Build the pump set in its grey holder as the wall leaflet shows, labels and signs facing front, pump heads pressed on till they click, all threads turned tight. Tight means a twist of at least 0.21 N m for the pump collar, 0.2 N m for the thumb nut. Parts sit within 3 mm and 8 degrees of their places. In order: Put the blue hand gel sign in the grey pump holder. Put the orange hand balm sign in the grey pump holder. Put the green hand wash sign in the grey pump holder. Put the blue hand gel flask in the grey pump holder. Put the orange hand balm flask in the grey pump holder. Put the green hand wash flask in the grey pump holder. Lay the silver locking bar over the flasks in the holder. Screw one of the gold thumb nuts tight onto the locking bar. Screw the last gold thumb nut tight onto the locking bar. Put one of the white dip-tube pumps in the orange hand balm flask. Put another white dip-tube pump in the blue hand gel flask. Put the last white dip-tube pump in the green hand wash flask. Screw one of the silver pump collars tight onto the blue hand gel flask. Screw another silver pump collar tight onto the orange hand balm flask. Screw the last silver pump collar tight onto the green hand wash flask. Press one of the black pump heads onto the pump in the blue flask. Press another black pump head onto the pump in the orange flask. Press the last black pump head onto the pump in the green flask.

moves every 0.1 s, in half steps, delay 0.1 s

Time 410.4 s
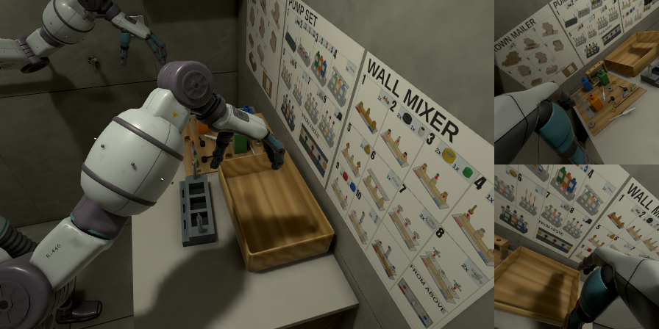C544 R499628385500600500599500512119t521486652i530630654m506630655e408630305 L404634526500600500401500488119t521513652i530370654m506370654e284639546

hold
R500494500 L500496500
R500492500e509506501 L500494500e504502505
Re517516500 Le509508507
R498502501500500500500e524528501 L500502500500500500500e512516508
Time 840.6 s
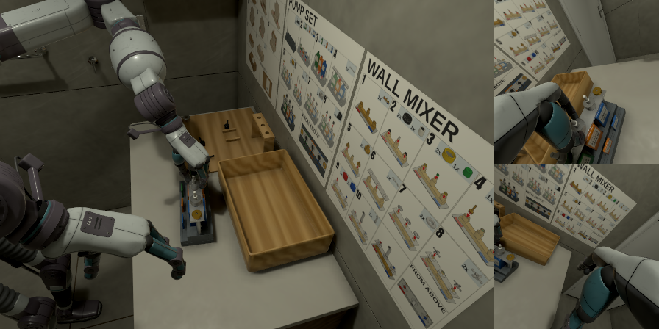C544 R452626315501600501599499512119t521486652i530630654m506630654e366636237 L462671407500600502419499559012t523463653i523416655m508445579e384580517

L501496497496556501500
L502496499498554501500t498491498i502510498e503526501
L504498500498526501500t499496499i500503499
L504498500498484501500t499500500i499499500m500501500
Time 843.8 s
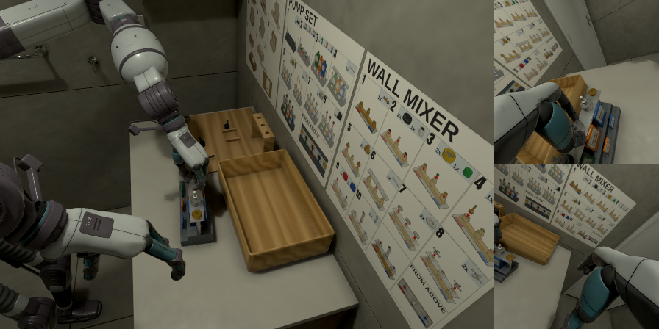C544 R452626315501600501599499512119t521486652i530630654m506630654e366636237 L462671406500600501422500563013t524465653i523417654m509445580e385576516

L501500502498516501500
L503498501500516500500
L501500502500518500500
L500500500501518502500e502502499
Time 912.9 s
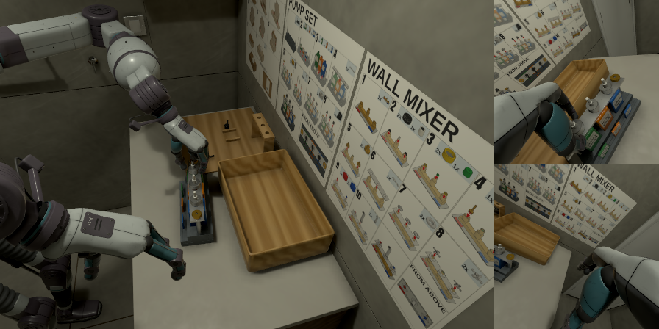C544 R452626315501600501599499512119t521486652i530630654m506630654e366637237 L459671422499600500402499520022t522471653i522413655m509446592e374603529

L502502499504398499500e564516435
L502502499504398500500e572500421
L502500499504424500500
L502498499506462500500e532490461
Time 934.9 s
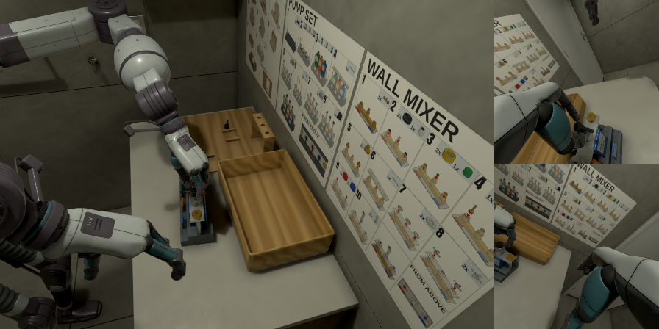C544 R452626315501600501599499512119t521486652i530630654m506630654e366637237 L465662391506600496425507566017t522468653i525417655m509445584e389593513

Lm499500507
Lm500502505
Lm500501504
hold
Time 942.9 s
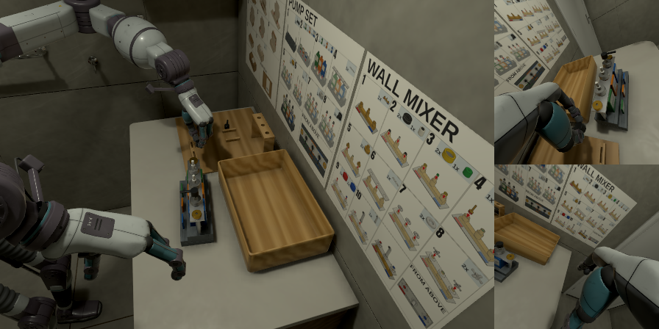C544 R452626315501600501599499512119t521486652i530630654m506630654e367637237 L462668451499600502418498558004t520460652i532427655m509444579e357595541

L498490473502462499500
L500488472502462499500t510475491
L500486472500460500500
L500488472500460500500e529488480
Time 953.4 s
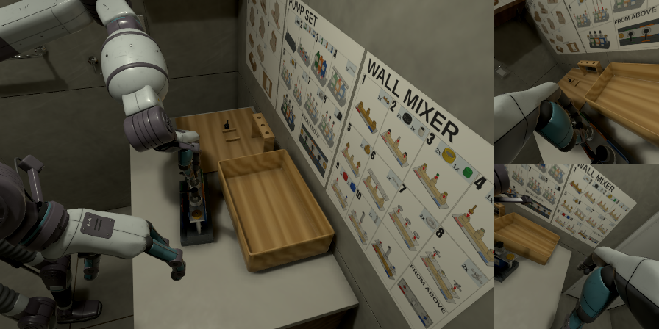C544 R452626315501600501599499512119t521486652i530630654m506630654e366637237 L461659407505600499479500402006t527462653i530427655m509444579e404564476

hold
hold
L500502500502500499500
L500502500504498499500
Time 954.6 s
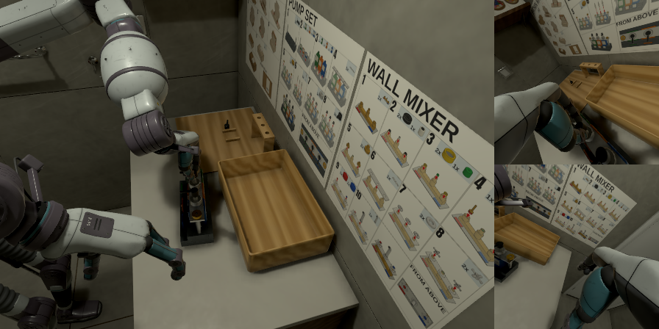C544 R452626315501600501599499512119t521486652i530630654m506630654e366637237 L461659407506600502480504402006t527462653i530427655m509444579e405564474

L501504502
hold
L498504501
hold
L499504498
L501506497
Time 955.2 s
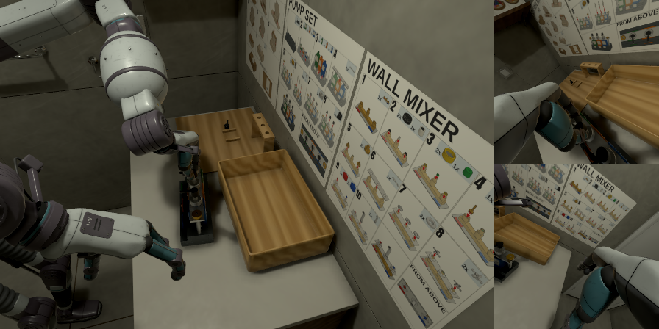C544 R452626315501600501599499512119t521486652i530630654m506630654e366637237 L461659407506600502480504402006t527462653i530427655m509444579e405564474

L503504497
hold
L502504499
L503504501
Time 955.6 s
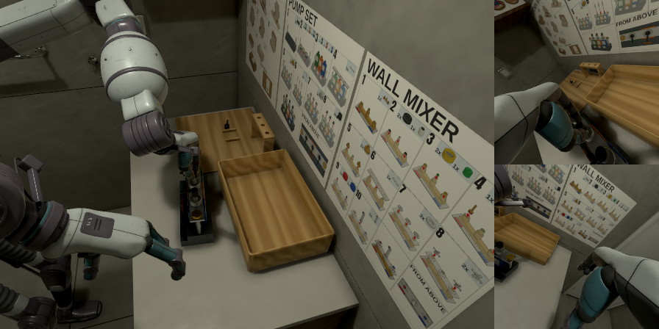C544 R452626315501600501599499512119t521486652i530630654m506630654e366637237 L461659406506600502480504402006t527462653i530427655m509444579e405564473

L503504503
hold
L500504504
hold
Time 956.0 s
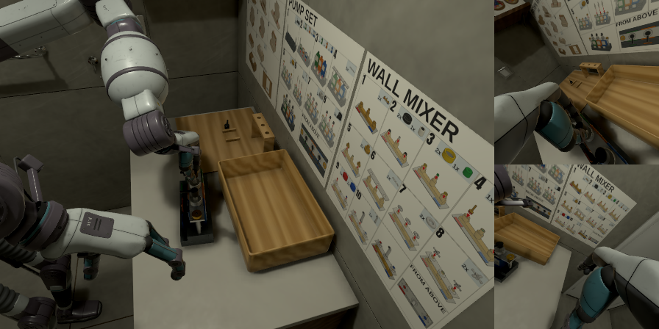C544 R452626315501600501599499512119t521486652i530630654m506630654e366637237 L462659407506600502480504402006t527462653i530427655m509444579e405564474

L496504501
hold
L497504499
L499506496
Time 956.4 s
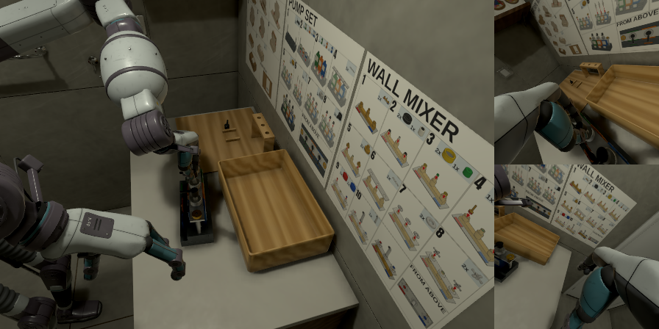C544 R452626315501600501599499512119t521486652i530630654m506630654e366637237 L461659407506600502480503402006t527462653i530427655m509444579e405564474

L500506496
L503504497
L504504499
L506504498
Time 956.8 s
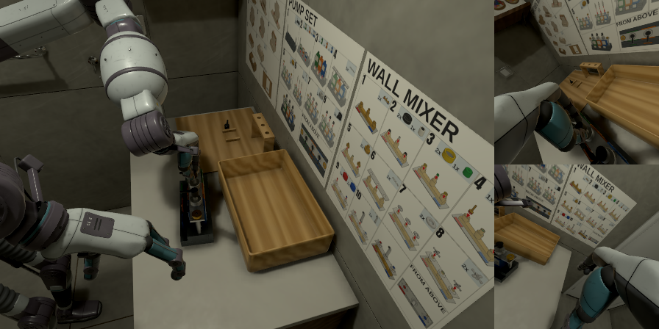C544 R452626315501600501599499512119t521486652i530630654m506630654e366637237 L461659406506600502480504402006t527462653i530427655m509444579e405564473

L504504500
L503504503
L499504503
L496504501
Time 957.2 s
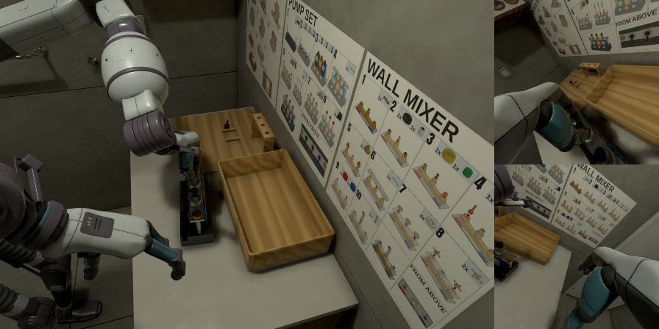C544 R452626315501600501599499512119t521486652i530630654m506630654e366637237 L462659407506600502480504402006t527462653i530427655m509444579e405564474

hold
hold
hold
L500506500
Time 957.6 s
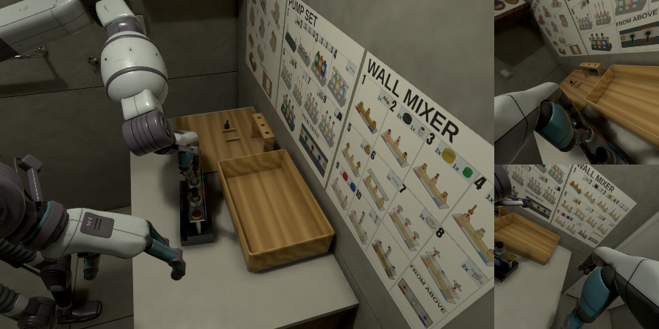C544 R452626315501600501599499512119t521486652i530630654m506630654e366637237 L461659407506600502480504402006t527462653i530427655m509444579e405564474

L500508500
L500510500
L500512500
L500514500
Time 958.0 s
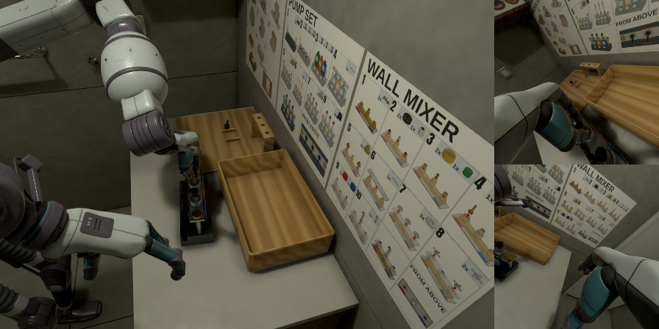C544 R452626315501600501599499512119t521486652i530630654m506630654e366637237 L461659407507600502480504402006t527462653i530427655m509444579e405564474

L502500499500500500500
L500500500
hold
hold
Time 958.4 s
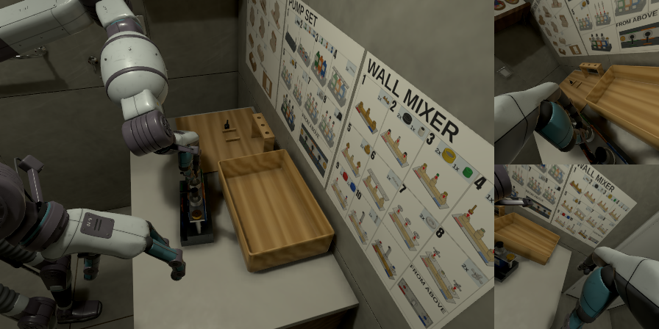C544 R452626315501600501599499512119t521486652i530630654m506630654e366637237 L462659407507600502480504402006t527462653i530427655m509444579e405565474

hold
hold
hold
L500500500
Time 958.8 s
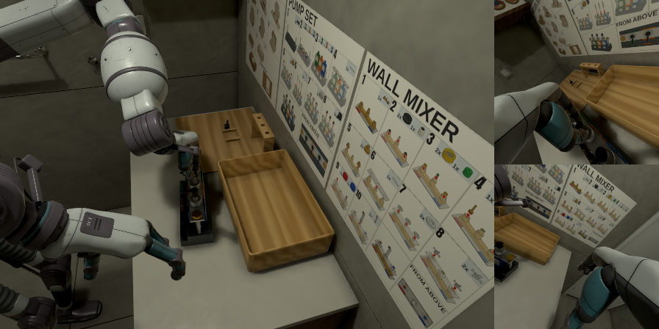C544 R452626315501600501599499512119t521486652i530630654m506630654e366637237 L461659407507600502480504402006t527462653i530427655m509444579e405565474

L500498500
L500498500503496501500
L497498499507490501500
L497500499509488501500
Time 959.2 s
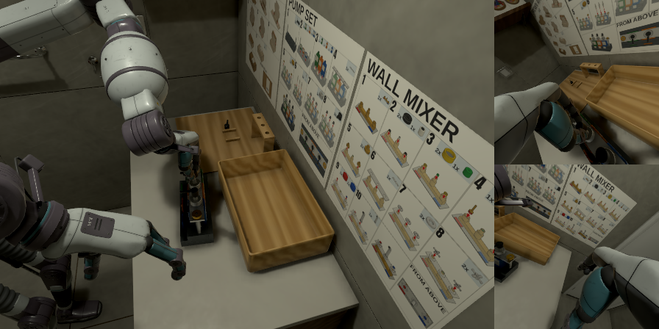C544 R452626315501600501599499512119t521486652i530630654m506630654e366637237 L461658407506600504482505402006t527462653i530427655m509444579e405565472

L499500498508488499500
L499504498506492500500
L499508498504496500500
L500512500
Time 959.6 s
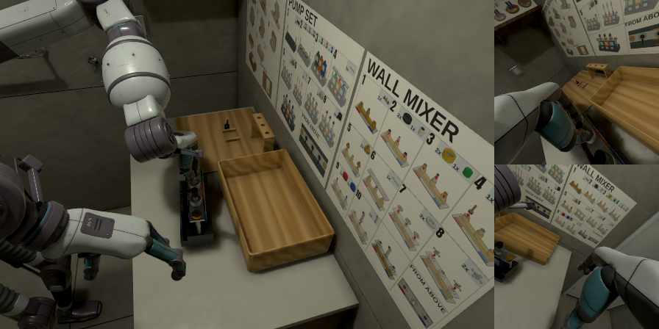C544 R452626315501600501599499512119t521486652i530630654m506630654e366637237 L461658407506599509489509401006t527462653i530427655m509444579e406565469

L501512502
L501510502
hold
L502500499
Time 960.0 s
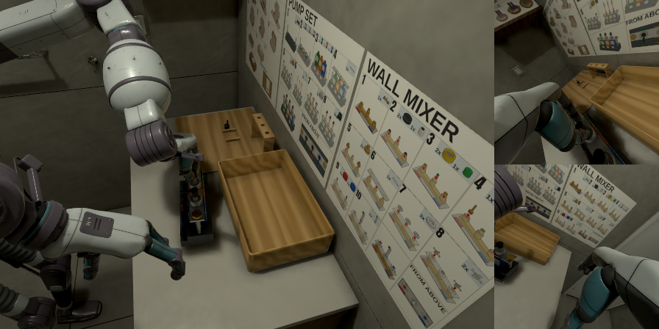C544 R452626315501600501599499512119t521486652i530630654m506630654e366637237 L461660407506599510489510401006t527462653i530427655m509444579e407566468

hold
hold
hold
hold
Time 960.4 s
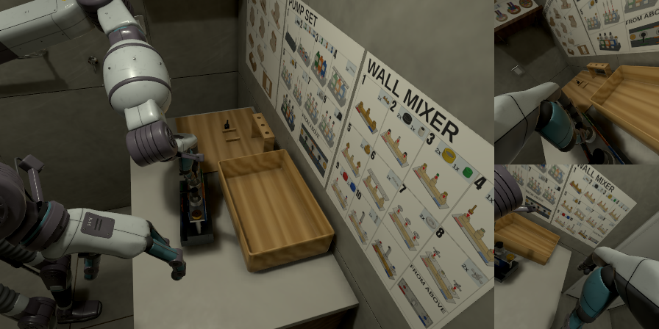C544 R452626315501600501599499512119t521486652i530630654m506630654e366637237 L461660407506599510489510401006t527462653i530427655m509444579e407566468

hold
L501504502
L501508502
L500512500
L500516500
L503518501
L503520501
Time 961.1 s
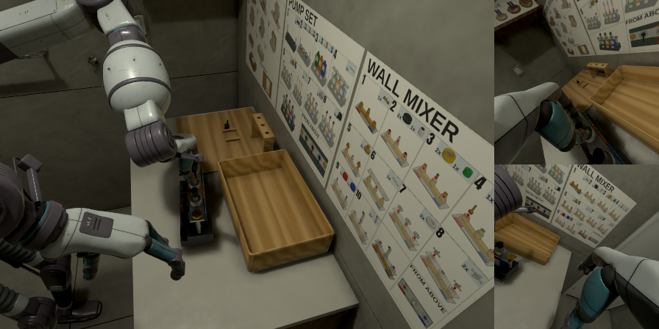C544 R452626315501600501599499512119t521486652i530630654m506630654e366637237 L461660407507599510489510401006t527462653i530427655m509444579e407567468

L501522502
L501522502
L500518500
hold
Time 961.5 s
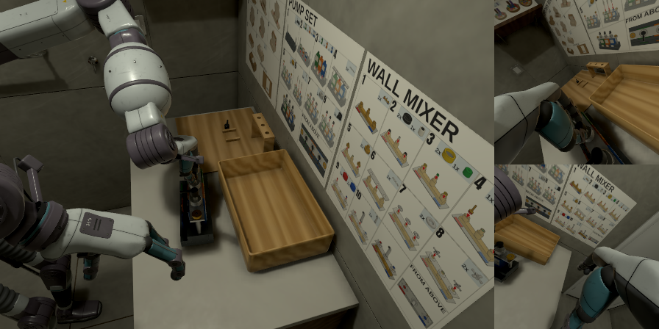C544 R452626315501600501599499512119t521486652i530630654m506630654e366637237 L461662407507599509489510401006t527462653i530427655m509444579e407568468

L501514502
L501508502t497474491
L501504502
L500502500
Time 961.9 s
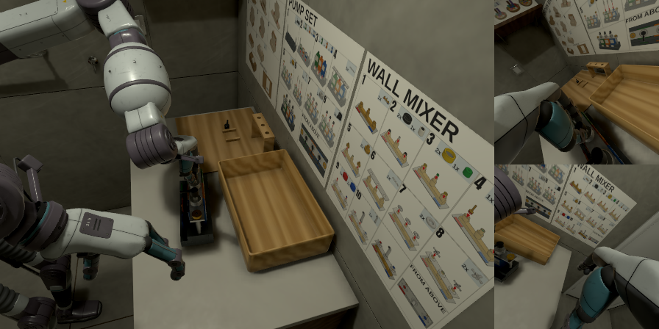C544 R452626315501600501599499512119t521486652i530630654m506630654e366637237 L461662407507599509489510401006t527462653i530427655m509444579e407568468

L500502500
Lt503475491
hold
Lt506475491
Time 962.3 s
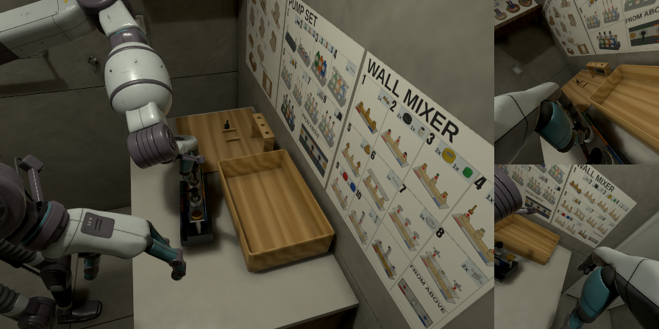C544 R452626315501600501599499512119t521486652i530630654m506630654e366637237 L461662407506599510489510401005t521461652i530427655m509444579e407568468

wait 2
L498500501
L500498500
Lt507474491
hold
L498498501
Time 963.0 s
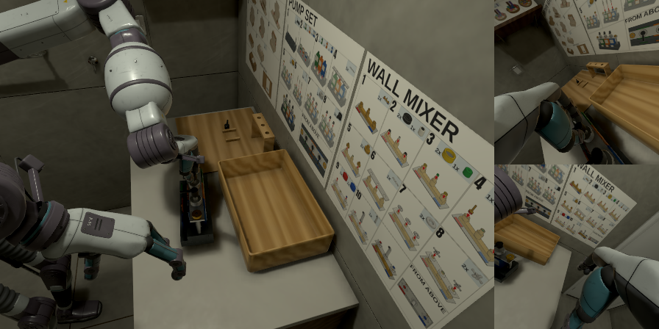C544 R452626315501600501599499512119t521486652i530630654m506630654e366637237 L461661407506599510489510401006t522461653i530427655m509444579e407567468

hold
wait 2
Lt504487496i498514495
Lt501500500i500501500
Lt500501500i501500500
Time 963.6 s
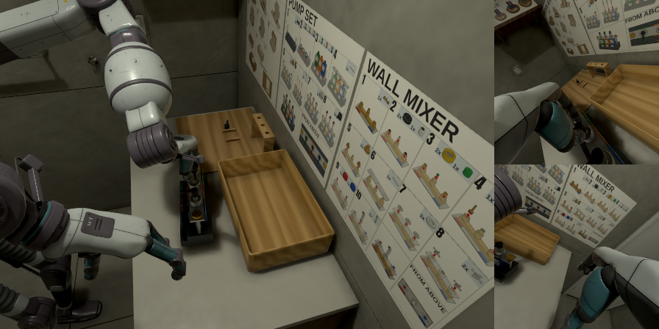C544 R452626315501600501599499512119t521486652i530630654m506630654e366637237 L461661407506599510489510401006t523461653i529426655m509444579e407567468

Li501499500
L500500500t500500499
Li500499500
R500500500 Lt500504500i500495500m500500501
Lt500506500i499491499m500501506
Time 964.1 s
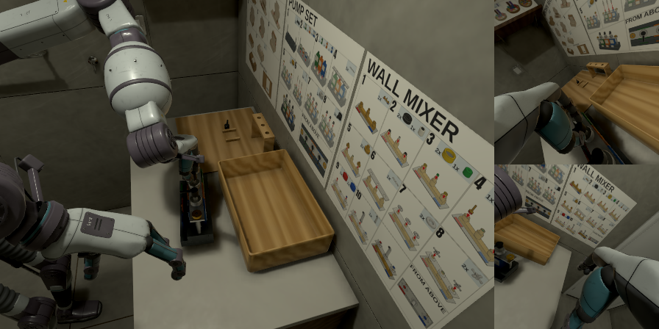C544 R452626315501600501599499512119t521486652i530630654m506630654e366637237 L461661407506599510489510401010t522464652i530424656m509444579e407567468

Lt499505501i495493499m500500507
Lt499501501m500500507
Li495500500m500500507
Lm500501506
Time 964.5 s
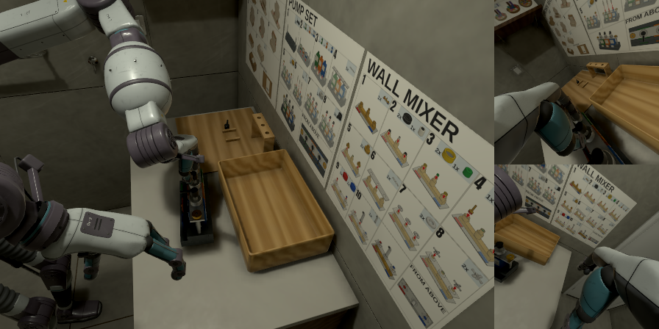C544 R452626315501600501599499512119t521486652i530630654m506630654e366637237 L461661407506599510489510401019t522469653i526416655m509444585e407567468

Lm500501505
Li499500500m500500502
Lm500500502
Lt500495500i500504500
Lt500494500i500505500
